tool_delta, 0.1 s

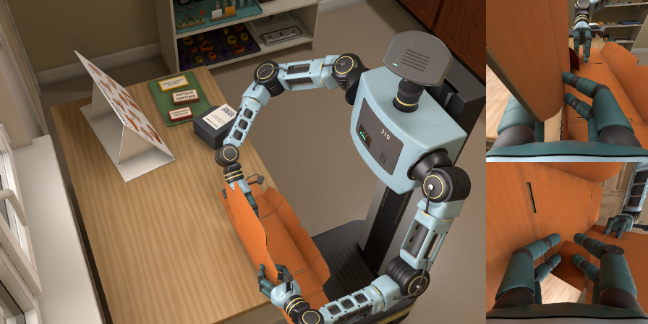R 40 1438 938, 34 53 -78, 21 -85 -49, 18, tips 19 -17 131, 19 17 131, -19 15 131, -19 -18 131. L 88 1392 742, -47 24 85, 88 6 47, 0, tips 19 -1 127, 19 -14 130, -19 -11 132, -19 2 128. Base. Camera 1477, 1 77 63, 100 -1 0

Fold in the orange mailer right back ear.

R488507513500496503499t500500500i500500501m500504501r500500500 L490501503499498498500t499486491i500531481m500535476r500476483 B500500500
